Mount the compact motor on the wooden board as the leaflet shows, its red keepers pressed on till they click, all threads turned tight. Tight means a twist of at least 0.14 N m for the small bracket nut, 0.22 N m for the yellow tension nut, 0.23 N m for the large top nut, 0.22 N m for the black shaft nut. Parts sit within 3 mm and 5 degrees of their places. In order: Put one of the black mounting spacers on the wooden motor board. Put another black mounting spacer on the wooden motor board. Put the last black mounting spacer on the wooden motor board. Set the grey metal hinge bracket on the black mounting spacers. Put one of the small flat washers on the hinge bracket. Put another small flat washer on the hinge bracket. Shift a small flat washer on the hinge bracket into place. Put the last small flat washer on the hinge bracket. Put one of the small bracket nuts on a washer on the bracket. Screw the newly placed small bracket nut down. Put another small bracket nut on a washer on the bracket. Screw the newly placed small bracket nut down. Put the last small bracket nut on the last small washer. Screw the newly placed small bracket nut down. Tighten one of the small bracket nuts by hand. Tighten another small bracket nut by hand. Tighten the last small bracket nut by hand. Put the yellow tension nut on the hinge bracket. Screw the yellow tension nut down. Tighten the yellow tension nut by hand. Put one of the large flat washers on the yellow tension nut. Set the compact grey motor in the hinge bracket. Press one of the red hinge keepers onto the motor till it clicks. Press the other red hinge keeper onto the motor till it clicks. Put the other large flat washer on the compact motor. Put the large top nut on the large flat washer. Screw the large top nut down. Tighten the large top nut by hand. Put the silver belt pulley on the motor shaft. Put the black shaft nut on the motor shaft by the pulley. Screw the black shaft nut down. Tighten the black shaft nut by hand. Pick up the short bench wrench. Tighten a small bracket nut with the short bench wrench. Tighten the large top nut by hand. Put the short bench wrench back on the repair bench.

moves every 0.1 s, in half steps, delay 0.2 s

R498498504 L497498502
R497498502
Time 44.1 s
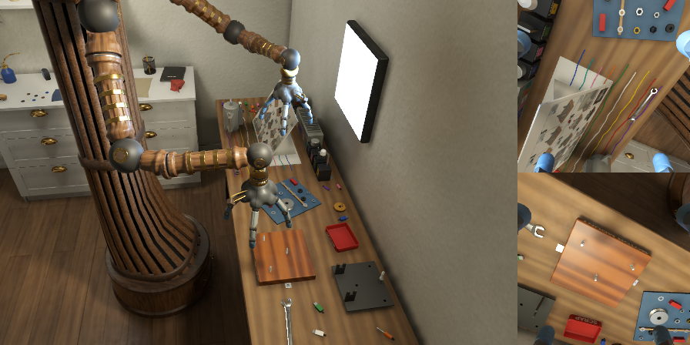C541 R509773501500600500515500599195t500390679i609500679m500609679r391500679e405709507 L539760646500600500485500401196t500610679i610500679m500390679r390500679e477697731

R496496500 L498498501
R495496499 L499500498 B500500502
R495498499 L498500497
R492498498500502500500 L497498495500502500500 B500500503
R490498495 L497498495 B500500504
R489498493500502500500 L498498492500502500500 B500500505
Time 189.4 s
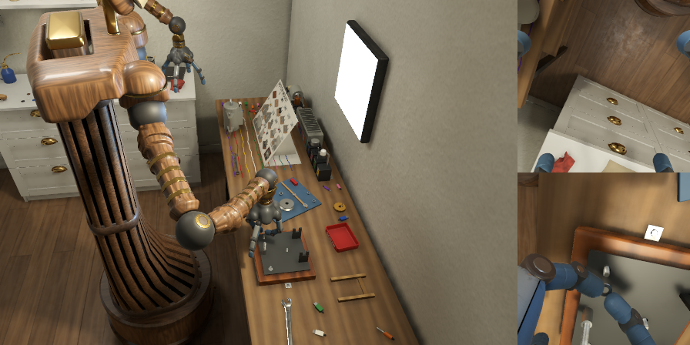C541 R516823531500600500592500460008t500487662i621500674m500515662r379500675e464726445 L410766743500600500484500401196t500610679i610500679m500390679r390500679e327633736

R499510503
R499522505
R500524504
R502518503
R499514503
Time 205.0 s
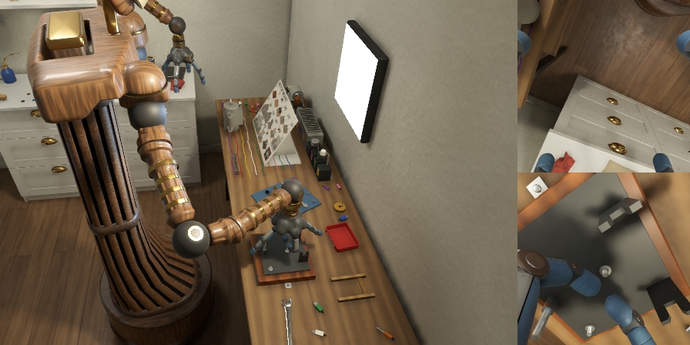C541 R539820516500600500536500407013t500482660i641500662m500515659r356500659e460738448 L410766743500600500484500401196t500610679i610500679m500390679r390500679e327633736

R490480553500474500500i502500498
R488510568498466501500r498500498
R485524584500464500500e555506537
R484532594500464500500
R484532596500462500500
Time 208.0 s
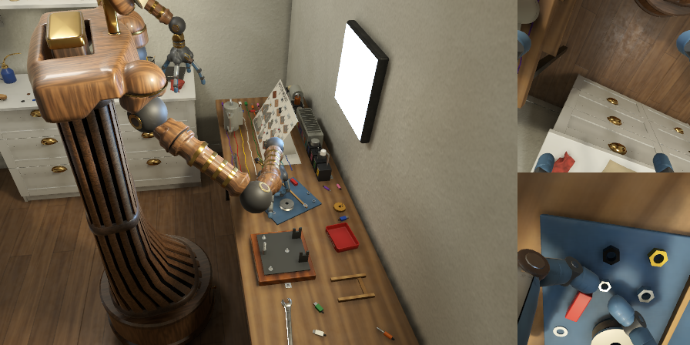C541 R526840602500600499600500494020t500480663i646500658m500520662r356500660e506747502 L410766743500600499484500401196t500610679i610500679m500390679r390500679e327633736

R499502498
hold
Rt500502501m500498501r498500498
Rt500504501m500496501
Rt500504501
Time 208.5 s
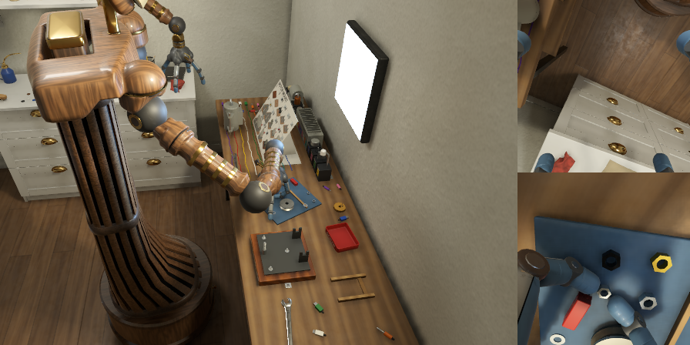C541 R526841602500600500600500494020t500480662i646500658m500520662r356500660e507747503 L410766743500600499484500401196t500610679i610500679m500390679r390500679e327633736

Rt500504500m500496500
Rt500504500m500496500
Rt500504501m500496501
Rt500500499i499500501m500498499
Rt500501498i494500505m501496497r501500500
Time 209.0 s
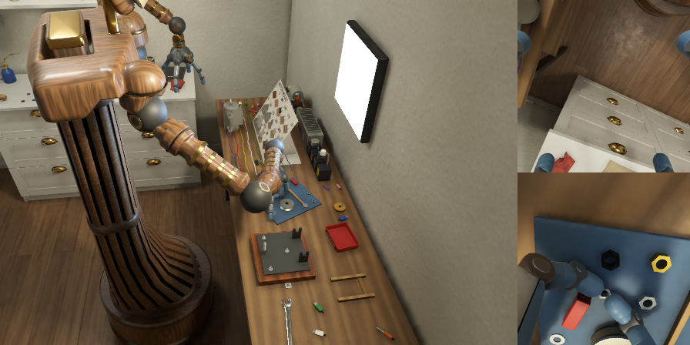C541 R527841602500600500600500494009t500486662i646500658m500515662r357500661e507747503 L410766743500600499484499401196t500610679i610500679m500390679r390500679e327633736

Ri492500506m501496496r504500503
Rt500504498i492500506m500495497r505500504
Ri492500506m500496498r502500502
Rt500503499i492500505
Ri492500505r501500500
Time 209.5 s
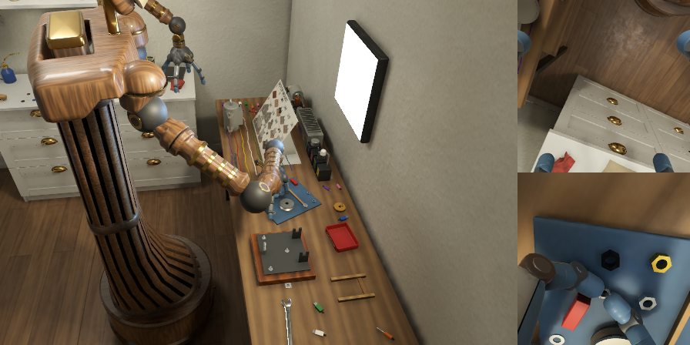C541 R527841602500600500600500494007t500487662i637500664m500514662r365500667e507747503 L410766743500600499484499401196t500610679i610500679m500390679r390500679e327633736

Ri492500505
R500500496r502500502
R500498496i496500503r506500504
R499496498
R499496498500498500500r503500502
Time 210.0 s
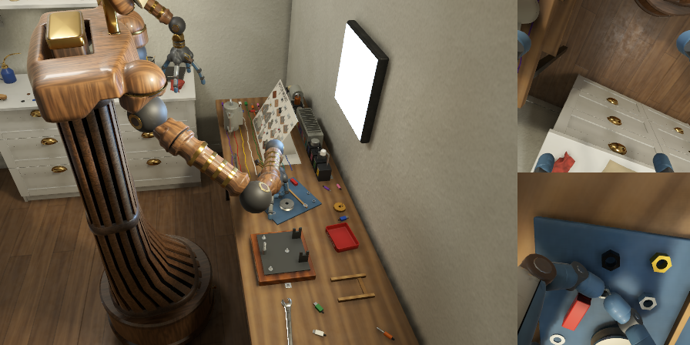C541 R527841602500600500600500494008t500487662i627500671m500514662r366500667e506747502 L410766743500600499484499401196t500610679i610500679m500390679r390500679e327633736

R499496498r504501502
R499494498
R499494498t500503498i497500501m500495497r505501503
R499494498i496500502r508501505
R499494498i495500502r508501505
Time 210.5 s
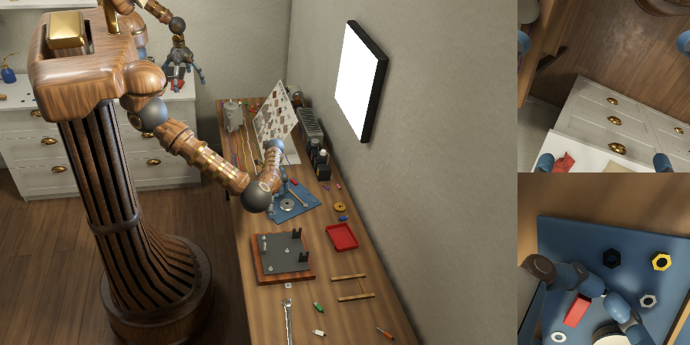C541 R527840602500600500600500494007t500487662i625500673m500514662r370499670e507747502 L410766743500600499484499401196t500610679i610500679m500390679r390500679e327633736

R499494498i494500503
R499496498
R499496498
R499494498
R501492497
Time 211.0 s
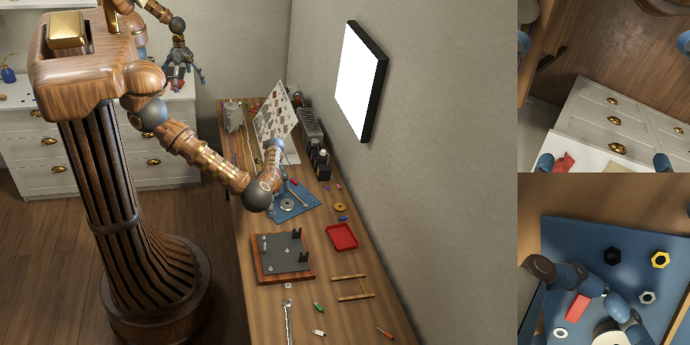C541 R526839602500600499600500494006t500487662i617500676m500513662r376500674e507746502 L410766743500600499484499401196t500610679i610500679m500390679r390500679e327633736

R500486496i499500500r503500501
R498476492
R494470475500502500500r502500501
R492466451500504500500r503500501e491480454
R489464425500506500500e479474431
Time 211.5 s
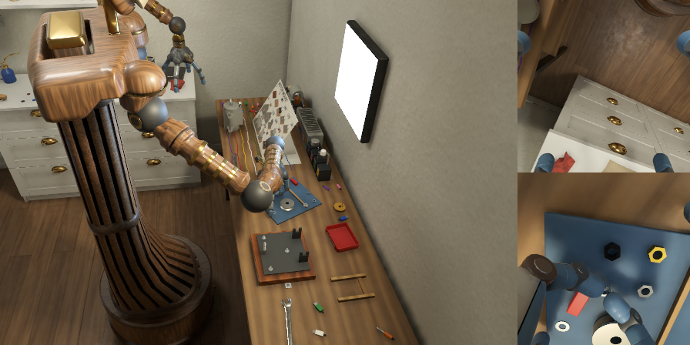C541 R526835601500600500600500494006t500487662i616500677m500513662r381500676e507744499 L410766743500600499484499401196t500610679i610500679m500390679r390500679e327633736

R486460408501508502500e468472416
R485458402501510502500e459472413
R484458400500508500500e454468413
R484458400498508501500e451464415
R485458399498508501500e446462418
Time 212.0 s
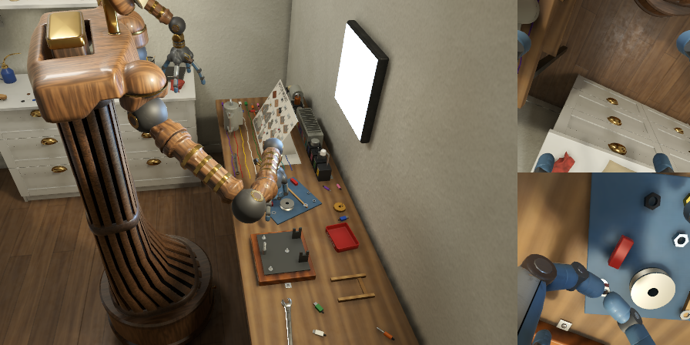C541 R523824579500600501599500487006t500487662i616500677m500513662r384500677e497736476 L410766743500600499484499401196t500610679i610500679m500390679r390500679e327633736

R485458399498508501500e442458420
R484458400499510503500
R484458400499510503500
R485462399498508501500
R486480403498510501500e427466441
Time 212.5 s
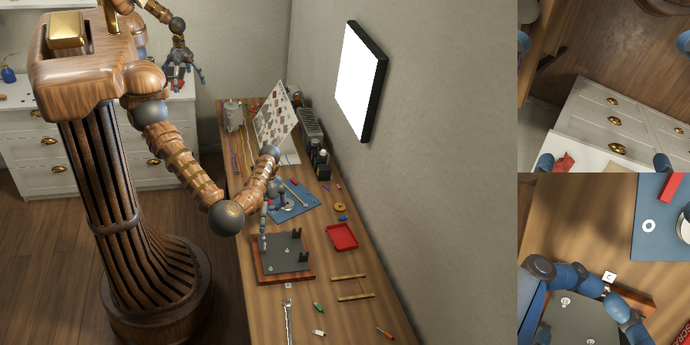C541 R519813552500600501598500479006t500487662i616500677m500513662r384500677e479726454 L410766743500600499484499401196t500610679i610500679m500390679r390500679e327633736

R487504412498512501500e433478454
R490540445498510501500e456506478
R496566479500506500500
R501562497500504500500
R500542500
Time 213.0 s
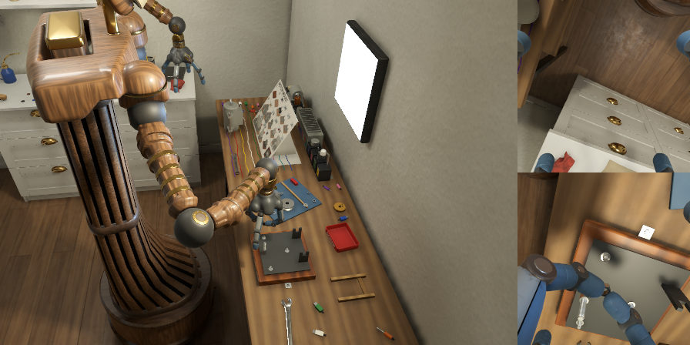C541 R516815531500600500596500470006t500487662i616500677m500513662r384500677e463725444 L410766743500600500484500401196t500610679i610500679m500390679r390500679e327633737

R497520499499502498500
hold
hold
hold
R500510504
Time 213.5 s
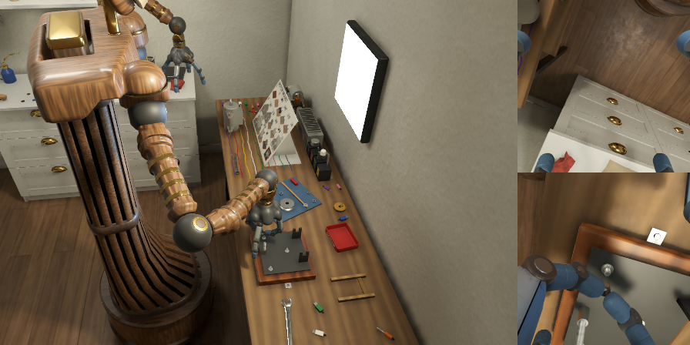C541 R516823531500600500595500469006t500487662i616500677m500513662r384500677e462728445 L410766743500600500484500401196t500610679i610500679m500390679r390500679e327633736

R502522511
R501522509
R499516503
R498512501
R498510501500500500500
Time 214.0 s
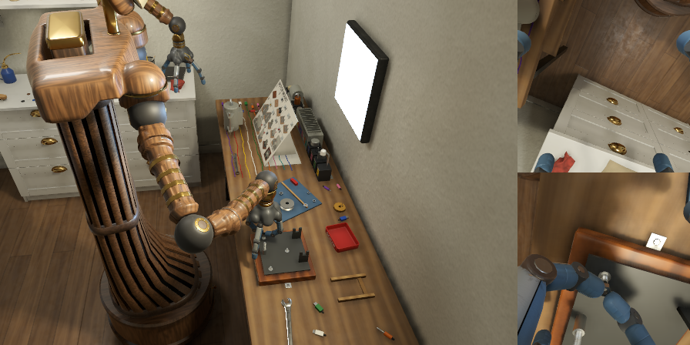C541 R517827532500600500595500469006t500487662i616500677m500513662r384500677e463731447 L410766743500600500484500401196t500610679i610500679m500390679r390500679e327633737

R498512501
R499512498m500496498r501500500
R499508498t500501499m500499499r501500500
Rt500499500m500501500r499500500
Rt500498500r499500500
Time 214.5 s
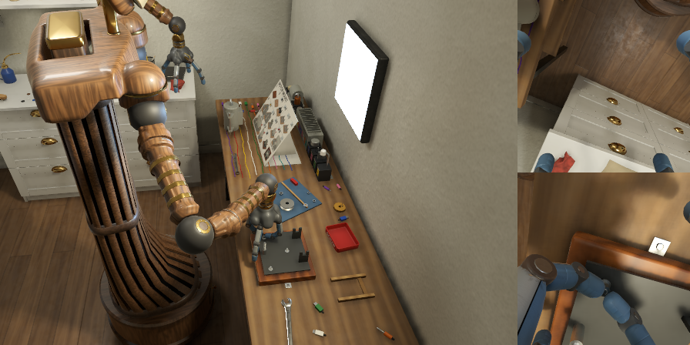C541 R517830533500600500595500469006t500487662i616500677m500514662r384500677e463733447 L410766743500600500484500401196t500610679i610500679m500390679r390500679e327633737

Rt500497500m500502500
Rt500497500m500503500
Rt500495500i506500498m500506500r495500497
Rt500496501i517500491m500505501r484500491
Rt500497501i520500488r480500488
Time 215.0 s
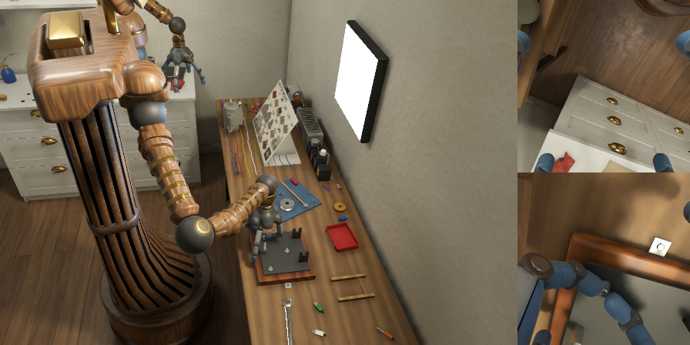C541 R517830533500600500595500469012t500484662i616500677m500516662r383500677e463733447 L410766743500600500484500401196t500610679i610500679m500390679r390500679e327633737

Ri516500489r481500487
Ri514500490r487500491
Ri510500493r491500493
Ri506500495r495500496
hold
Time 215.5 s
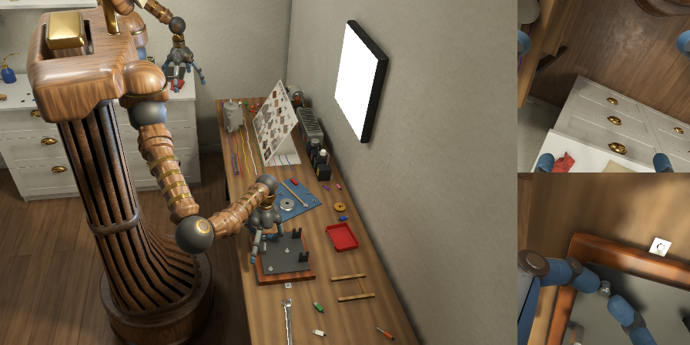C541 R517830533500600500595500469020t500480663i639500663m500520663r360500662e463733447 L410766743500600500484500401196t500610679i610500679m500390679r390500679e327633736

Ri503500497
R498500501t500501500i503500497m500498500r499500499
R504504514t500504498i503500498m500494497r501500501e521500511
R505506523t500501500i503500497m500498500r499500499e526506517
R485504509
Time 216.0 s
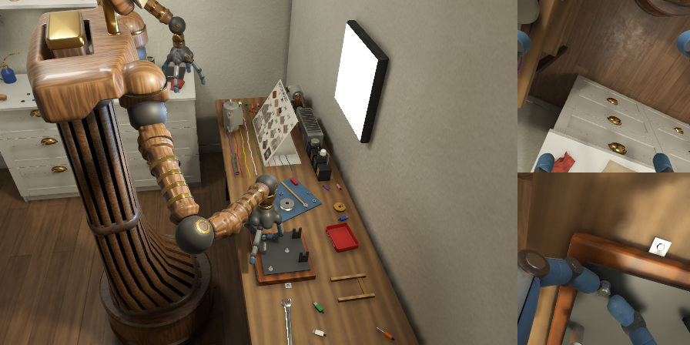C541 R517831533500600500595500469019t500481663i642500661m500519663r355500658e465733448 L410766743500600500484500401196t500610679i610500679m500390679r390500679e327633737

R466500486
R478498460m500501501
R502500445
R527502474m495494497
R544500518
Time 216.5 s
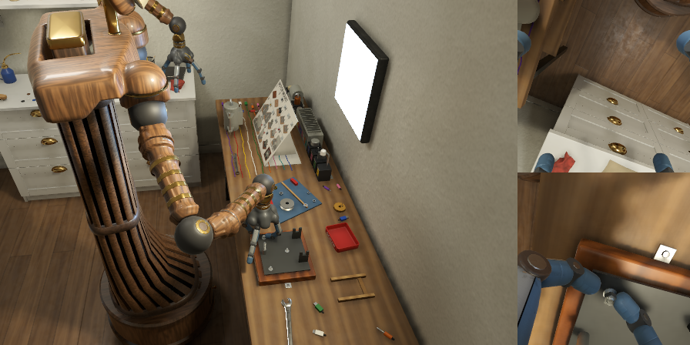C541 R514831530500600500595500469020t500482663i645500658m502522665r354500657e460732445 L410766743500600499484499401196t500610679i610500679m500390679r390500679e327633736

R526500550m500499499e552512532
R496498556
R470500523t500505498
R454498479
R472498449
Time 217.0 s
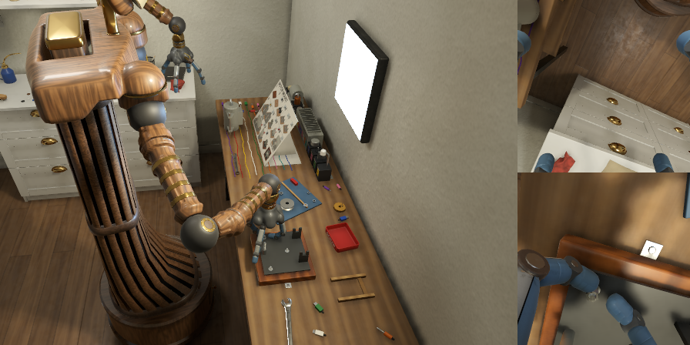C541 R518832537500600500595500469017t500481663i645500658m500518663r354500657e467734450 L411767743500600500484499401196t500610679i610500679m500390679r390500679e327633737

R502500442
R528500473t500499500
R543500516m498497499e544500522
R525500548m499499500
R498498558t500502499
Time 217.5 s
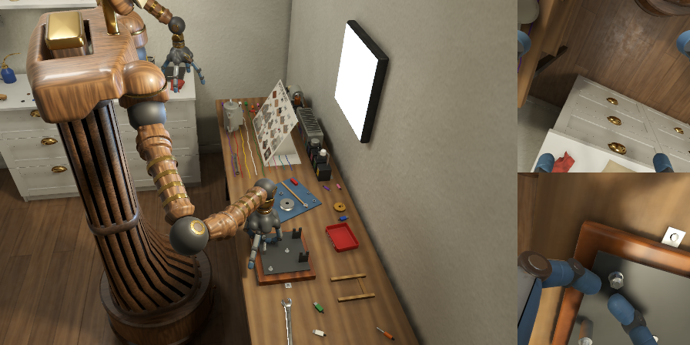C541 R517831528500600500595500469017t500482663i645500658m500519663r354500657e461732446 L410766743500600500484500401196t500610679i610500679m500390679r390500679e327633736

R471500525t500506497
R453498480t500502499m501500500
R471498448
R502500442m497498499
R528502473m492495497e512486500
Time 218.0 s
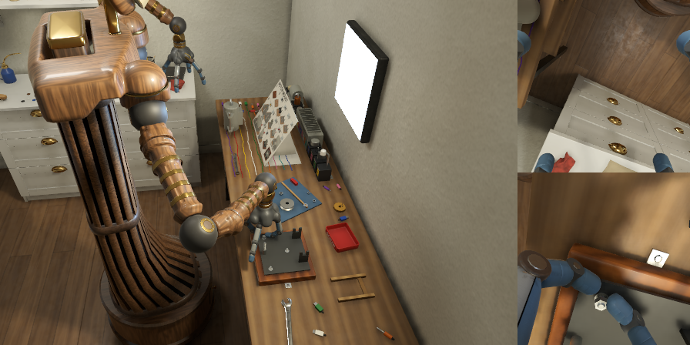C541 R514831534500600500595500469020t500482662i645500658m507522665r354500657e462733446 L410767743500600499484499401196t500610679i610500679m500390679r390500679e327633736

R544500518
R525500548
R498498558
R471500525t500505498
R453498480
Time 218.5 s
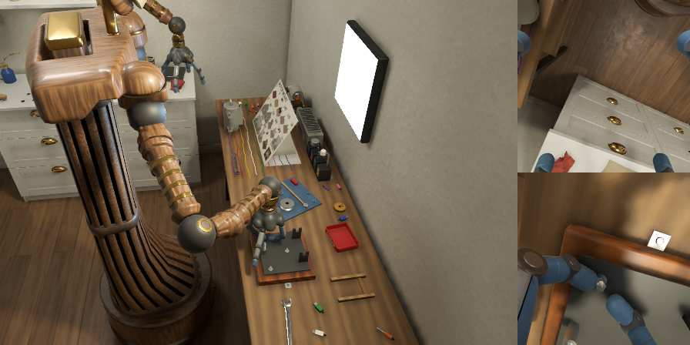C541 R519832534500600500595501469019t500479664i645500658m499518663r354500657e468734450 L410766743500600500484500401196t500610679i610500679m500390679r390500679e327633737

R471498448e458478469
R501500441
R528502473m495494498
R544500518m498498499
R526500550t500499500m500499500
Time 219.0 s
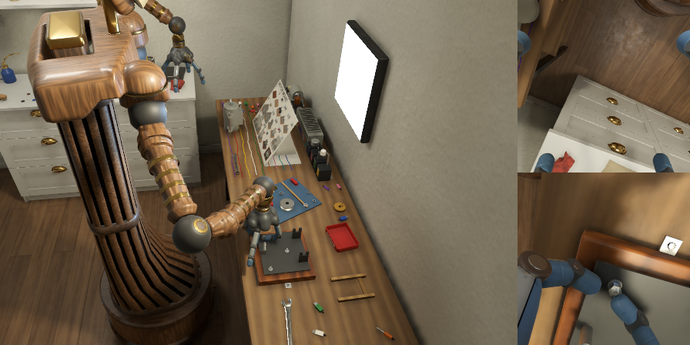C541 R515832528500600500595500469017t500482663i645500658m500519663r354500657e462731446 L410766743500600500484500401196t500610679i610500679m500390679r390500679e327633736

R498498558t500502499
R471500525t500505497e503506505
R454500481t500502499
R472498449
R501498441m497499499
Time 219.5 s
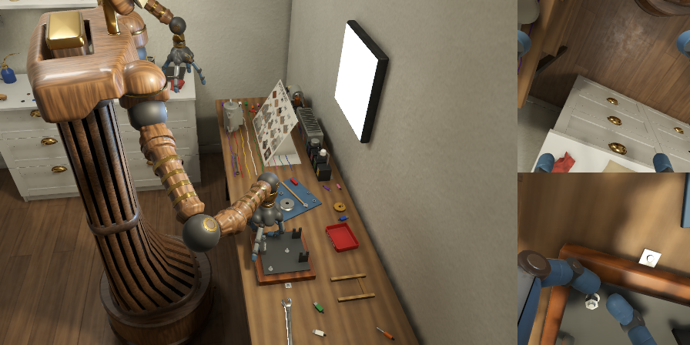C541 R517832537500600500595500469017t500482663i646500658m500518663r354500657e467734450 L411767743500600499484499401196t500610679i610500679m500390679r390500679e327633737

R526502470t500500501m495496498
R543502516m497498499
R526500550m499499499e552512532
R498498558t500501499m499500500
R472502527t500505497
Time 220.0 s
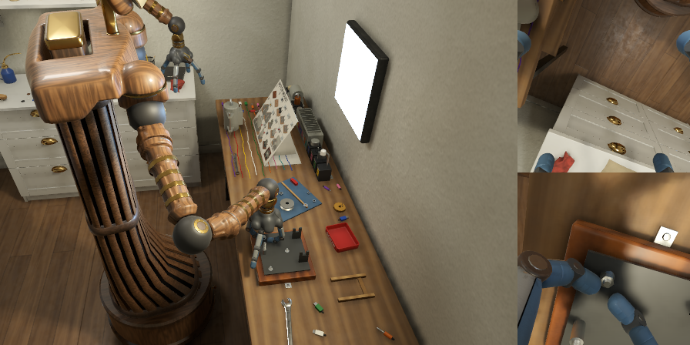C541 R519832529499600500595501469018t500480664i646500658m501519663r354500657e464731447 L410766742500600500484500401196t500610679i610500679m500390679r390500679e327633737

R454500481
R472496449t500501500
R503498440
R529502471t500499500m494495497
R543500516m497497498e544502522
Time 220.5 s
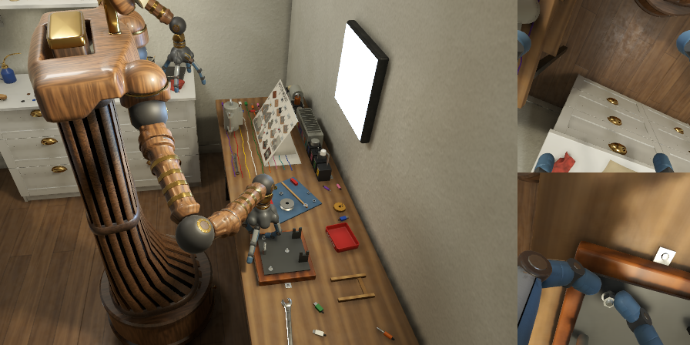C541 R514831533500600500595500469021t500482663i646500658m508523665r354500657e462732447 L410767743500600499484499401196t500610679i610500679m500390679r390500679e327633736

R524500551
R496498559m499500500
R471500525t500505498
R454498479
R473498448
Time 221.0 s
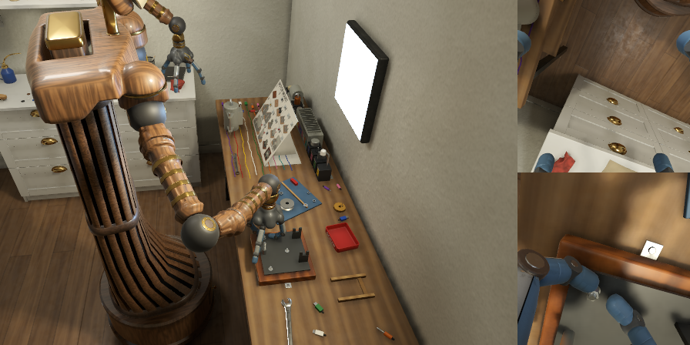C541 R519832536500600500595500469018t500480663i646500658m500518662r354500657e468733450 L410766743500600500484500401196t500610679i610500679m500390679r390500679e327633737

R502500442e476476480
R527502472m493495498e509486499
R543500516m498498499e542504523
R524500551
R496498559t500501500
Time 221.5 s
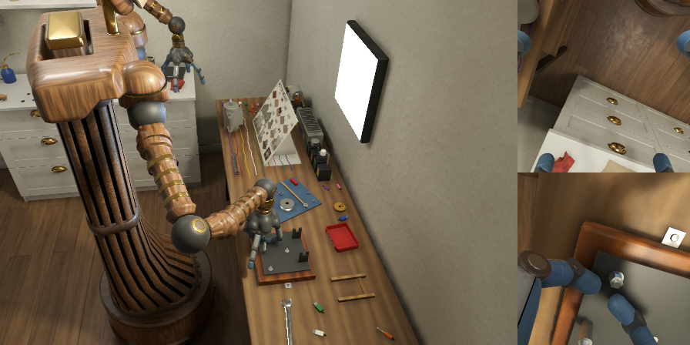C541 R518832529500600500595500469017t500482662i646500658m500518663r354500657e465730447 L410766742500600500484500401196t500610679i610500679m500390679r390500679e327633736

R471502525t500505498
R455500480
R473498448t500501500
R501498441t500499500e475474478
R527500472t500499500m494495498e512484500
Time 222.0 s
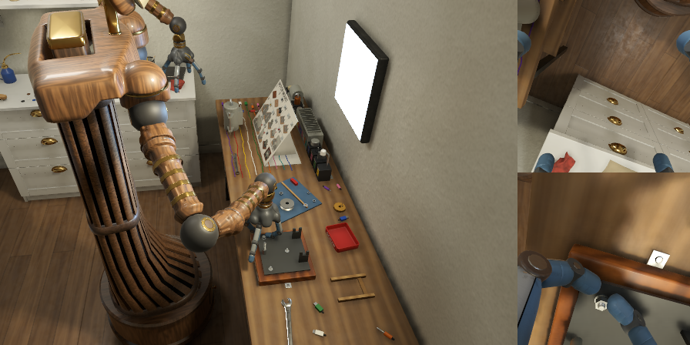C541 R514832534500600500595500469019t500482663i646500658m507521664r354500657e463732446 L410767743500600499484499401196t500610679i610500679m500390679r390500679e327633736

R543500516m498498499
R525500548
R498498558m499500500
R471502525t500505498
R453500480
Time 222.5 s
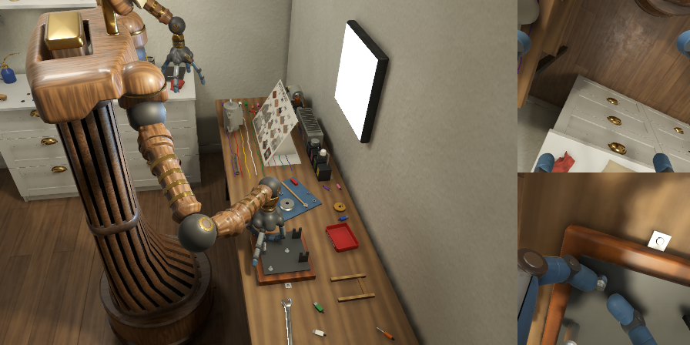C541 R519832534500600500595500469019t500479664i646500658m500518663r354500657e468733450 L410766743500600500484500401196t500610679i610500679m500390679r390500679e327633737

R471498448e462476472
R501498441
R529500471m493494497
R545500517t500499500m497497498
R525500548m499499500
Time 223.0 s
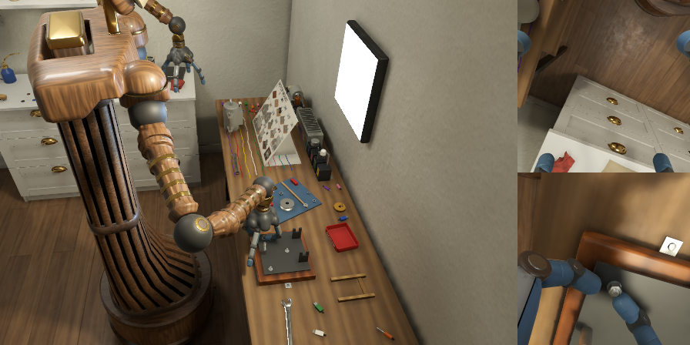C541 R515832528500600500595500469018t500482663i646500658m501520663r354500657e463729445 L410766743500600500484500401196t500610679i610500679m500390679r390500679e327633736

R496500559
R469502526t500505498
R454500481e469492479
R473496448t500501500e461476470
R503498440e475474478
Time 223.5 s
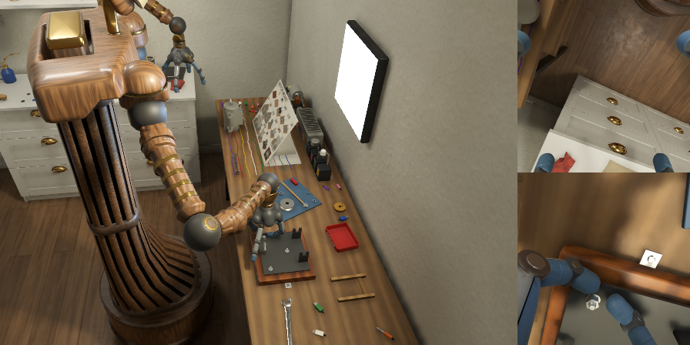C541 R516832536500600500595500469017t500482663i646500658m500518663r354500657e465732448 L411767743500600499484499401196t500610679i610500679m500390679r390500679e327633736

R528502469m492496497
R544502511m497498498
R534500521
R517498513m499500500
R511502507499502498500
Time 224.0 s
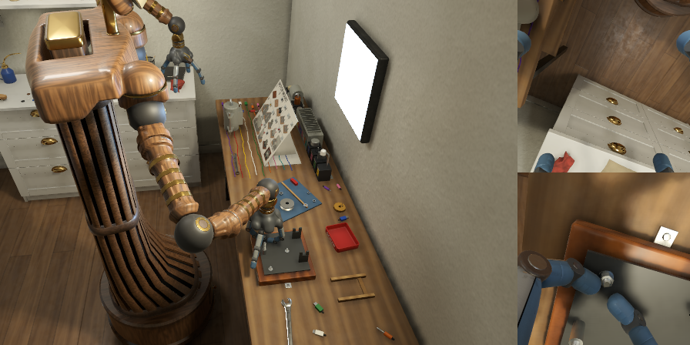C541 R519832529499600500595501469020t500478664i646500658m500518662r354500657e466730447 L410766742500600500484500401196t500610679i610500679m500390679r390500679e327633737

Rt500507497
Rt500508497
Rt500510496
Rt500511495
Rt500512494
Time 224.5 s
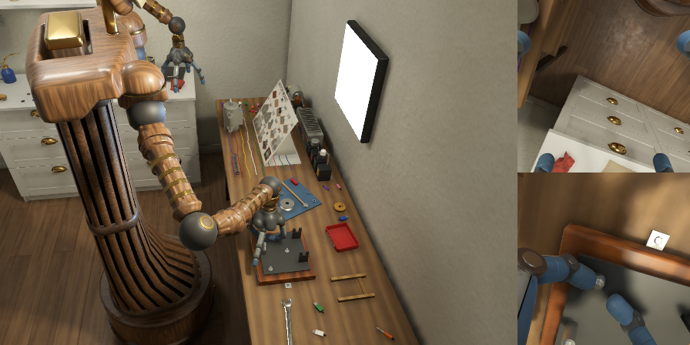C541 R519831531499600500595501469023t500476665i646500658m500518662r354500657e467730448 L410766743500600499484500401196t500610679i610500679m500390679r390500679e327633737

R511504498t500513494
R501504518t500514493
R492504537t500514493
R472502519
R455498483t500499500e469492479
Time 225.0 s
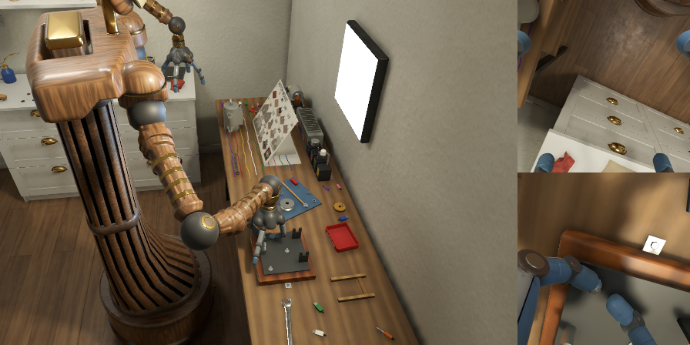C541 R519832535499600500595500468014t500485663i646500658m500518662r354500657e469733450 L410766743500600500484500401196t500610679i610500679m500390679r390500679e327633737

R468496451t500493503e458478469
R497498441t500492504e468476475
R525502471m495495498e502490496
R546500514m498498499e539506521
R529500548m500499500e547518532
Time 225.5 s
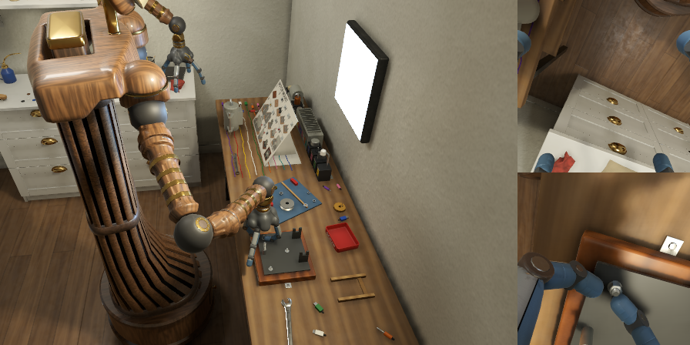C541 R515832528500600500595500468016t500483662i646500658m500519663r354500657e463729445 L410766743500600500484500401196t500610679i610500679m500390679r390500679e327633736

R499498559e533520527
R473502528e501512506
R453500484e467496480
R470498450e455484469
R499498440e468478475
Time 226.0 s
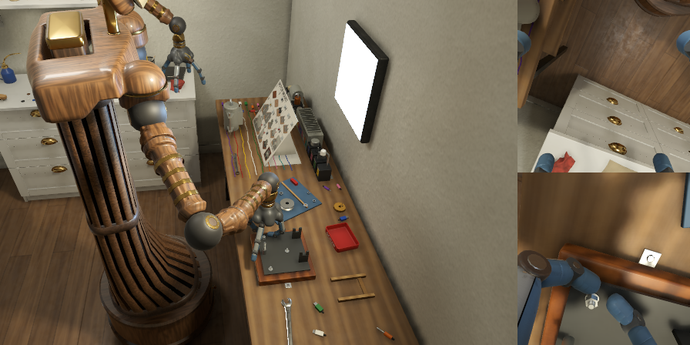C541 R517832537499600499595501468017t500482663i646500658m500518663r354500657e469732450 L411767743500600499484499401196t500610679i610500679m500390679r390500679e327633737

R526502466e502488496
R543502514m496497498e537504519
R526500547m499499499
R500498558
R473502528
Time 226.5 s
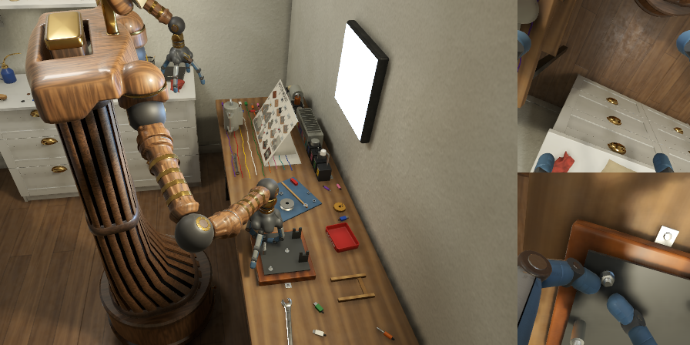C541 R519832531499600500595501468020t500479664i646500658m500518663r354500657e468730448 L410766742500600500484500401196t500610679i610500679m500390679r390500679e327633737

R454500486
R470498450
R498498438e470472474
R527500463m493497499
R545500512m496497499
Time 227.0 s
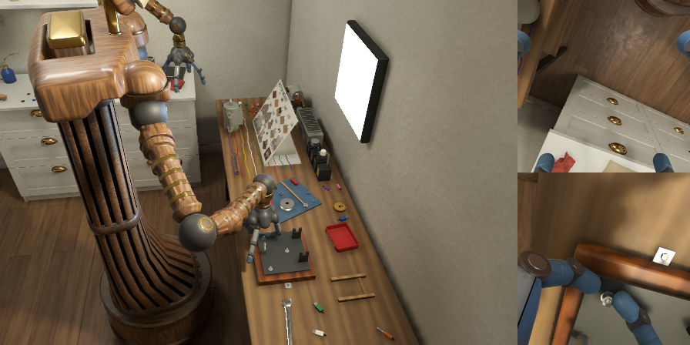C541 R514832531500600500595500469020t500482663i646500658m508522664r354500657e463729445 L410766743500600499484499401196t500610679i610500679m500390679r390500679e327633736

R527500549m499499500
R498500558
R473502528
R454500486e469492479
R470496450
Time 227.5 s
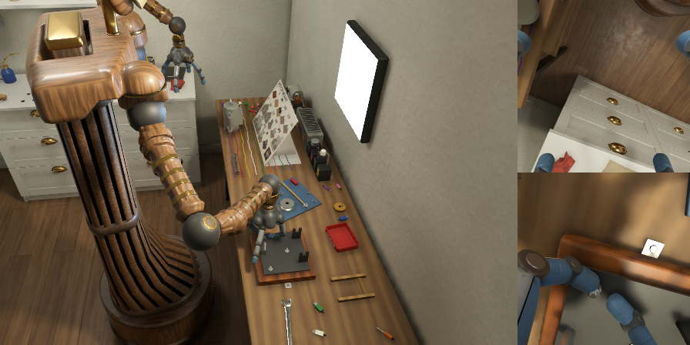C541 R518832537499600500595501468017t500481663i646500658m500518663r354500657e469732450 L410766743500600500484500401196t500610679i610500679m500390679r390500679e327633737

R499498440m497499499
R526502466
R544502511m496497498
R528500546m499499500e549514531
R500498558e537516527
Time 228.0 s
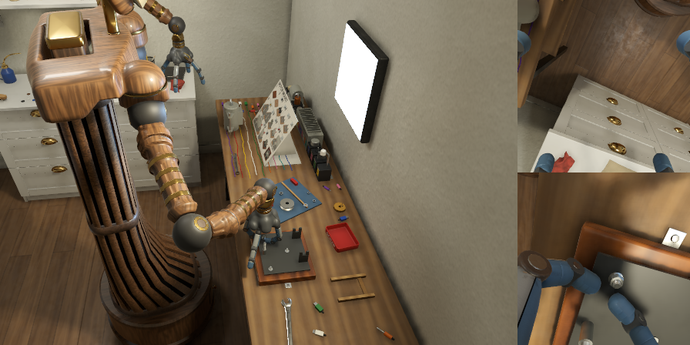C541 R516832528500600500595500468017t500482663i646500658m501519663r354500657e463729446 L410766743500600500484500401196t500610679i610500679m500390679r390500679e327633736

R475500536e505514509
R455500488e467496480
R470498450e455482469
R498498438e467476473
R525500464m494496498
